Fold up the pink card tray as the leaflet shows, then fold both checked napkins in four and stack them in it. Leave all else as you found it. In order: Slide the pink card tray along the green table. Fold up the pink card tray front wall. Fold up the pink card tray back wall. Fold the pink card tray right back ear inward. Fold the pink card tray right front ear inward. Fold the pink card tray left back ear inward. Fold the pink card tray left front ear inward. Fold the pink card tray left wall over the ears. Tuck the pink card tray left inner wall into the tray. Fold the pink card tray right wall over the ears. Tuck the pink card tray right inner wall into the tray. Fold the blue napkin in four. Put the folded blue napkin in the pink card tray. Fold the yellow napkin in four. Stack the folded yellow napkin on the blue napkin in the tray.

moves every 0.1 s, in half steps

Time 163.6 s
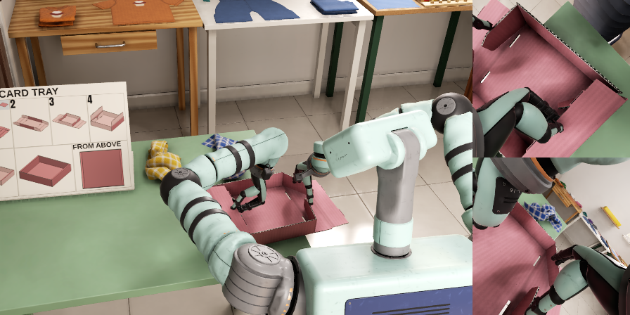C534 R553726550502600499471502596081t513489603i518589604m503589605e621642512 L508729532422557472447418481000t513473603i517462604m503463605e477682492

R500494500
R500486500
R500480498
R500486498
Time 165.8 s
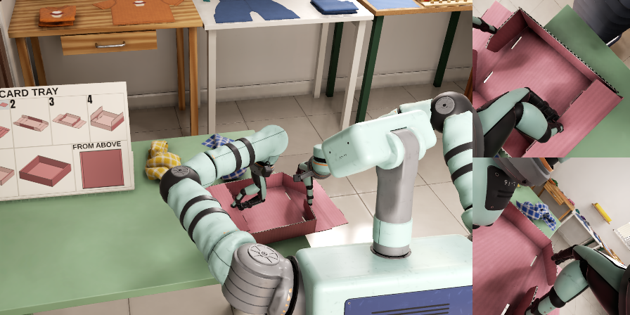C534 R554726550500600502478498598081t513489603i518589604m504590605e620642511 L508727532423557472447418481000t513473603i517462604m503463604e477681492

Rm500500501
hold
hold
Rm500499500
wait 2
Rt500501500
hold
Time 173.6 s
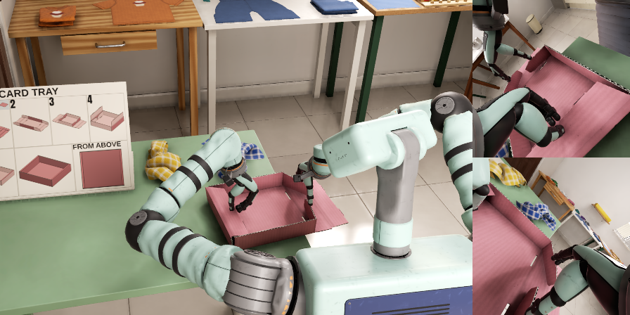C534 R554726550500600503478497598081t512489603i518589604m504589605e620642511 L509728532470595490411468468008t513477602i517457604m503457605e460698475

Rt501501501 L497514496
L498514498500500500500t501495499
L498512498e504518499
Rm500500499 L495508497498500502500t500498501
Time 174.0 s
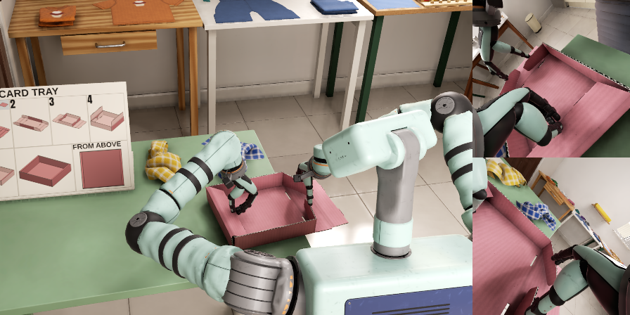C534 R554726550500600503478497598081t513489603i518589604m504589605e620642511 L509731532469595489411467468002t514471601i517457604m503457605e460700475

L491502495497500506500t500501501
L491496493497500508500t500503502
Rm500501500 L493494493499500506500t499506502
Rt499501500 L493494495499500506500t499506502
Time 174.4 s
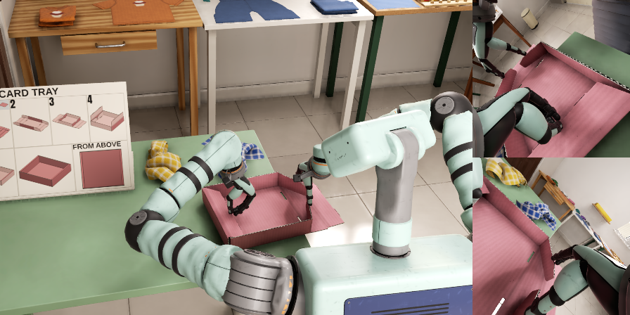C534 R553726550500600502478498598081t513489603i518589604m504589605e620642511 L507730531465593488413462468002t514471602i517457604m503457605e460698475

L493494495497500506500t499506502
R502498498 Lt499505501
Lt500505501
Lt500504500
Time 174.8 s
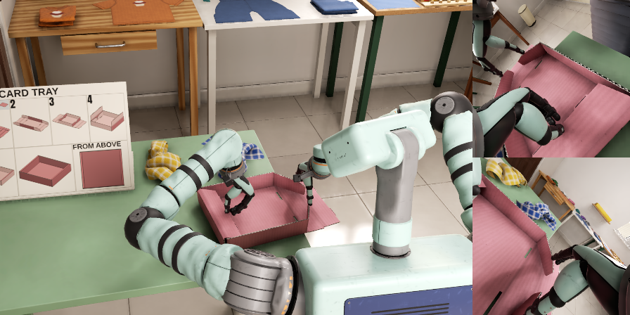C534 R553726550500600502478498598081t513490603i518589604m504590605e620641511 L505730531462591486414460469007t513476603i517457604m503457605e459697475

hold
hold
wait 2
Lt500501500
Rt501501500
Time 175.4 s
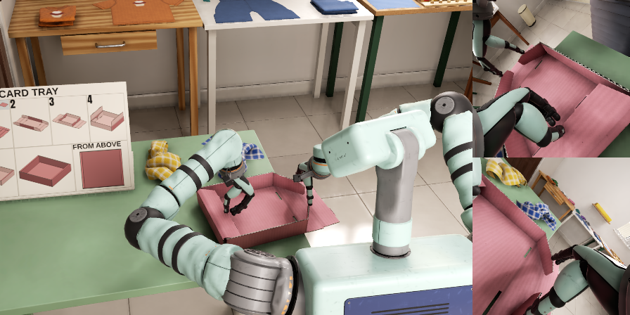C534 R553726550500600502478498598081t512490603i518589604m504590605e620641511 L505730531462591486414460469008t513478602i517457604m503457605e459697475

hold
Lt499500500
Rt500502500
Rt500503500 Lt500499500
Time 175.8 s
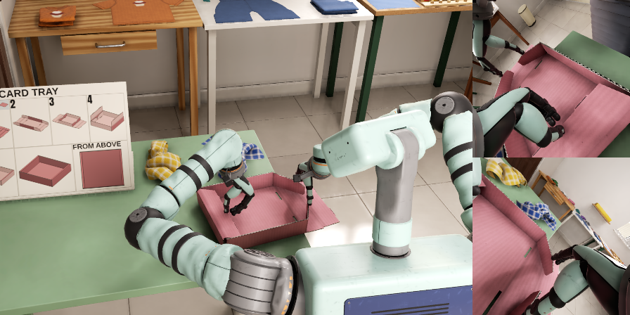C534 R553726550500600502478498598081t513491603i518589604m504590605e620641511 L505730531462591486414460469008t513478602i517457604m503457605e459697475

Rt500503500
Lt500499500
Rt500500501
Rt499497501
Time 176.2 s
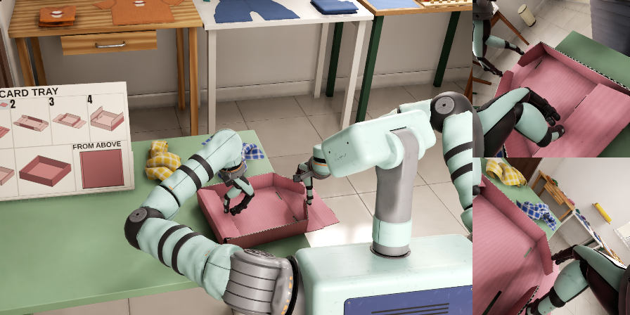C534 R553726550500600502478498598081t513493603i518589604m504590605e620642511 L505730531462591486414460469008t513477602i517457604m503457605e459697475

Rt499496500 Lt500499500
hold
R502492498 Lt500498500
R498482498
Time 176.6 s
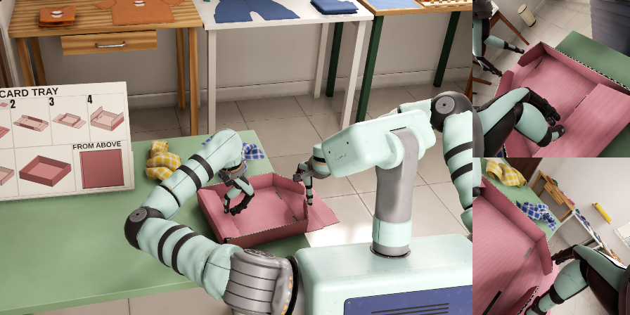C534 R553725550500600502478498598081t513489603i518589604m504590605e620641511 L505730531462591486414459469007t513477602i517457604m503457605e459697475

R489476495500498500500
R476484489500492500500
R466494487498488500500
R462498485498486500500
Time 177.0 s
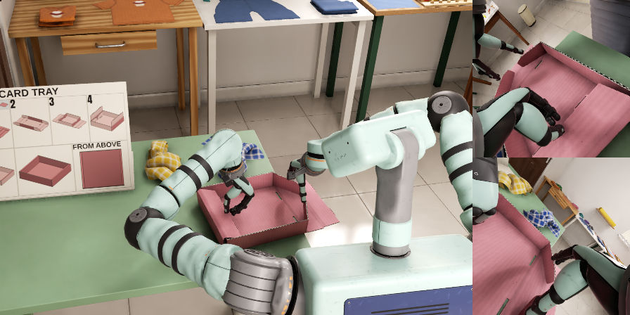C534 R547723548500600501472499596081t513489603i518589604m504590605e618641510 L505730531462591486414460469007t513476603i517457604m503457605e459697475

R462498485498486500500
R461498483498486500500
R461504483498488502500
R461520481500494502500
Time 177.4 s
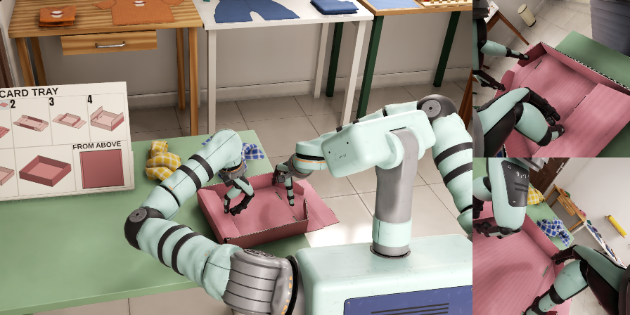C534 R538724545500600500463500593081t513489603i518589604m504590605e612643510 L505730531462591486414459469007t513476603i517457604m503457605e459697475

R468532484
R483536490
R493536495
R498534498
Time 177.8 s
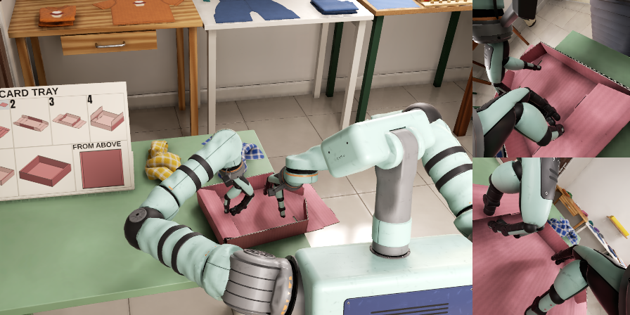C534 R533733543500600500463500593081t513489603i518589604m504590605e606649511 L505730531462591486414460469007t513476602i517457604m503457605e459697475

R500528498
R502512498
hold
hold
Lt499500500
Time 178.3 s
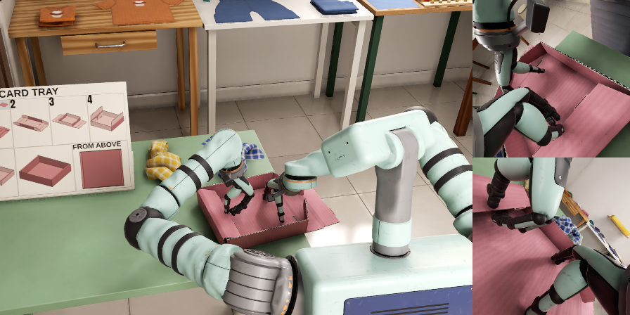C534 R533736543500600500463499593081t513489603i518589604m504590605e605651512 L505730531462591486414460469006t513476602i517457604m503457605e459697475

hold
hold
R504496497
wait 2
Lt499501500
R502502500 Lt499501499
R502508500
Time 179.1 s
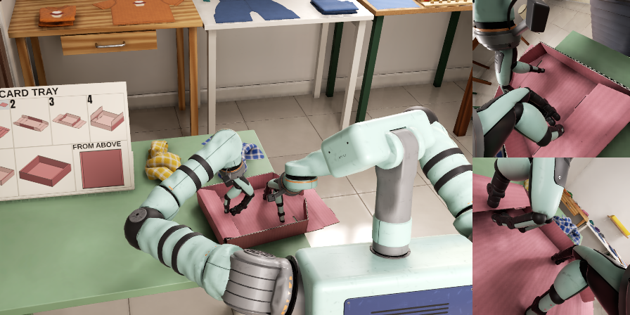C534 R534736543500600500463499593081t513489603i518589604m504590605e605651512 L505730531462591486414460469007t513476602i517457604m503457605e459697475

R502510498
R504512497m500500501
hold
R502512500 Lt501500501
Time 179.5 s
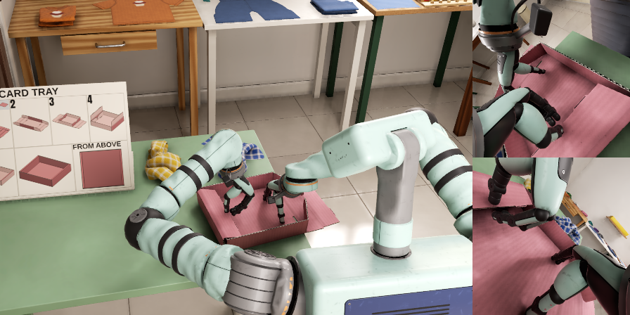C534 R534737543499600502463498593081t512489603i518589604m504591604e605652512 L505730531462591486414460469007t512477601i517457604m503457605e460697475

Rm500499502
R504514499t501500500m500499502
Rt501501500
Lt502500501
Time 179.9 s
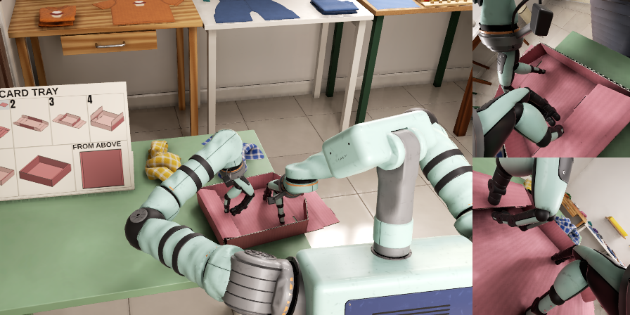C534 R533737543499600503463497593081t513489603i518589604m504590605e604652512 L506730531462591486414460469007t512477602i517457604m503457605e460697475

hold
hold
Rt500502501
hold
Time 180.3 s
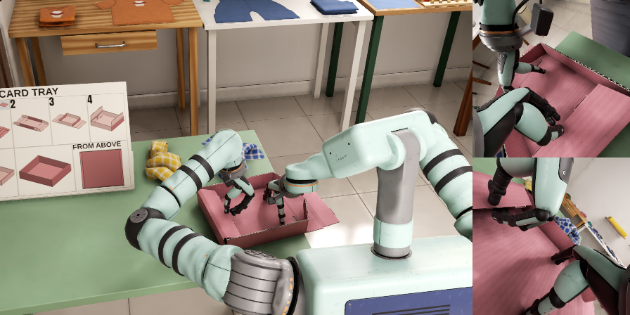C534 R534737543499600503463497593081t513488603i518589604m504590605e604652512 L506730531462591486414459469007t513476603i517457604m503457605e460697475

hold
R502512498m499499502 L494500499503498494500t502500500
Rt500502501 L488500498504496487500
L485498496506496485500t502501500
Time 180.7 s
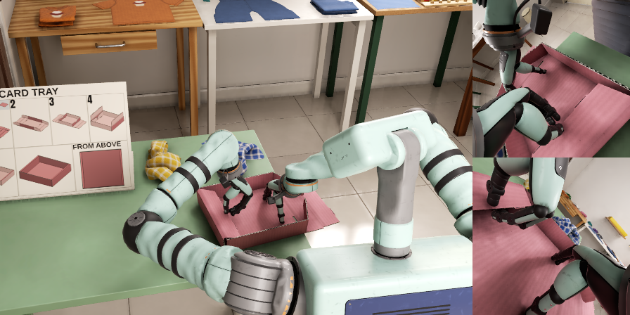C534 R533737543499600503463497593081t513489603i518589604m503590605e604652512 L505730531465593487413463468005t513475602i517457604m503457605e458698473

L485498496506496487500t502503500
Rt501502501 L487500496t501505501
L487500496500498500500t500507501
L487498496499500504500t500508502
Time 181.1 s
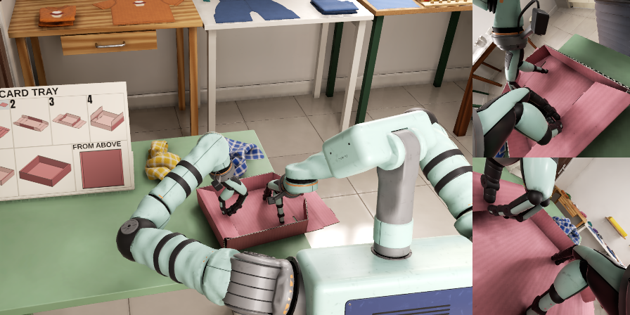C534 R533737543499600503463497593081t513489603i518589604m503590605e604652512 L502730530472595489412470464002t515471601i517457604m503456605e456699470

L485498494497500505500t499509502
L485498494499500504500t499509502m500504498
L485498494499500504500t499509502m500507497
L487500496m500510495
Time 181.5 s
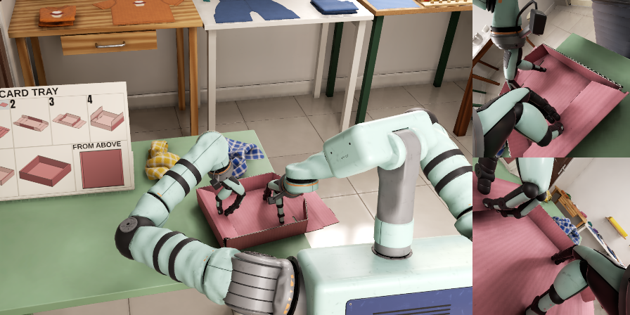C534 R533737543498600503463497593081t514490603i518589604m504590605e604652512 L500729529469594488412467465009t514474601i517457604m503450608e455698469

Lt499505503i500492501m501508496
Rt499502500 Lt499501503m501507497
Rm498498501 Lt499500503m502506497
Rt498501500 Lt499499502m501507497
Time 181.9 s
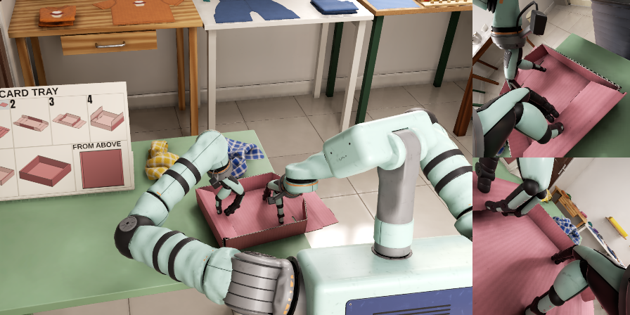C534 R533737543499600503463497593081t514490603i518589604m505591606e604652512 L500728529469594488412466465011t514473603i517451605m502448608e455697469

Rm497497501 Lt499499502
Lt499502501i500502500m500497499
R504514501 Lt499502501i501500500m500495500
Lt498503501
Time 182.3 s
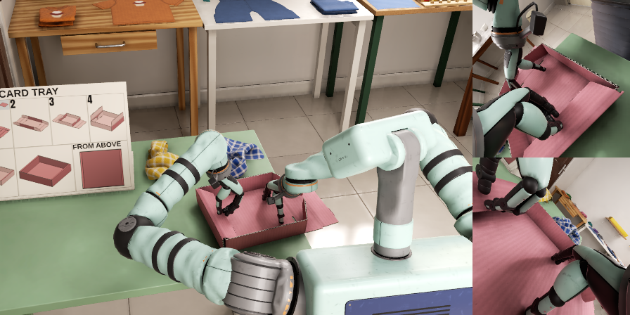C534 R533737543499600503463497593081t513489603i518589604m504590605e604652512 L499728528468594488413466465006t514470603i517450605m503452605e455697469

Rt499502500 L498506500499500504500t498503502i500499500
Rm498497501 L498504500497500508500
L496502499495500511500t498504502
Rt499503500 L494502499496500513500t498505502
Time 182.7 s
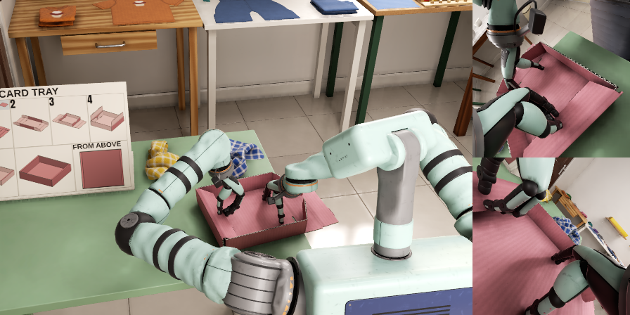C534 R533737543499600503462497593081t513489603i518589604m504591605e604652512 L499728528463592486415460466006t513468604i518450605m503450605e456695471

Rt499504500 L494502499497500510500t498507502
Rt498505501m497496502 L494502499t498509502
Rt498505501 Lt498511502
Lt498512502
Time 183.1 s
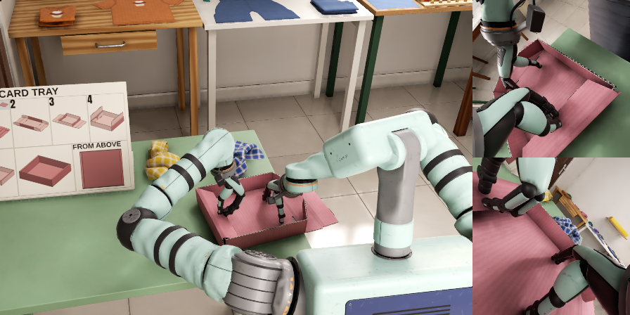C534 R533737543499600502462497593081t513490602i518589604m504591605e604652512 L499728528459590485417456466004t513466604i517450605m503450605e456694472

Lt497513502
Rm497495502 Lt497514502
L494502501498500500500t498515502i500499500m500499500
L494502499495500507500t498521501i500493500m500493500
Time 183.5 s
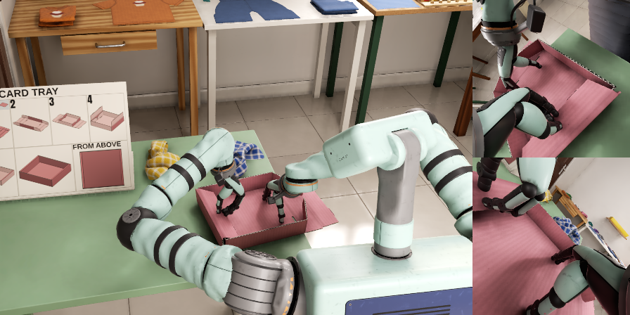C534 R533737543499600502462497593081t513491603i518589604m504591605e604652512 L499727528459590484417456467008t512470604i518449605m503450605e456694472

Rt499503500 L494500499494500517500t499527500i500488500m500487500
Rm496495501 L496498499493500519500t500531498i500484500m500485500
L498498500492500517500t501515498i500484500m500483499
L500496500494500513500t501497500i500487500m500486499
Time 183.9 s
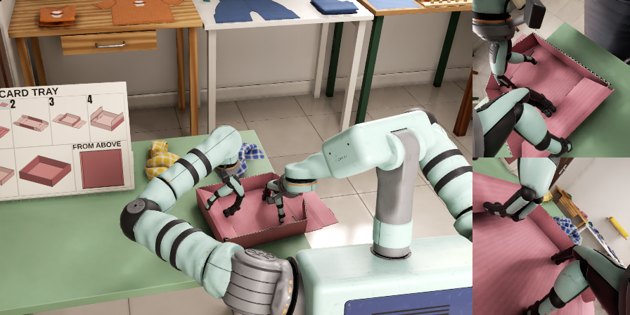C534 R533737543499600502462497593081t512491602i518589604m503590605e604652512 L497727528448583480423444469052t512499603i518436605m503435605e458690475

Rm497494502 L500494500497500508500t501490501i500491500
Rt501503501 L498494498t501491501m500501501
L496496499t500495500m500505501
L496496499502500498500i500499500m500506501
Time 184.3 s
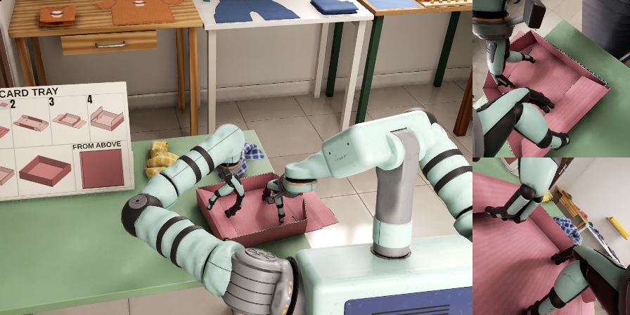C534 R533737543499600502462497592081t512491602i518589604m503590605e604652512 L497726527445581479425441470050t513490604i517427605m503427605e459688476

Rm498495502 L492496497503500494500i500503500m500508500
Rt501503501 L489496495503500490500t500499500i500505501m500509500
L489498495504500487500i500505500m500512499
L489502495507500481500m501514498e484528474
